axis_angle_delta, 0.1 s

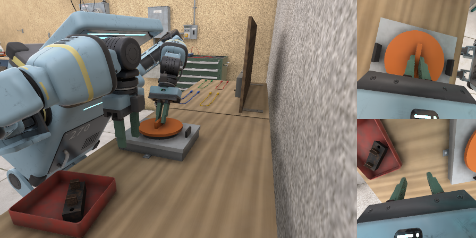R 406 -171 130, 0 1 -100, 0 100 1, 52. L 386 64 90, 0 -50 -87, -100 0 -1, 11. Base. Camera 702 -595 371, -33 88 -36, 94 35 0

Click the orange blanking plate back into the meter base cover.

right position: 0.0 0.0 0.0
left position: 0.0 -0.2 -1.3; gripper: 0.0
base: 0.0 0.0 0.0
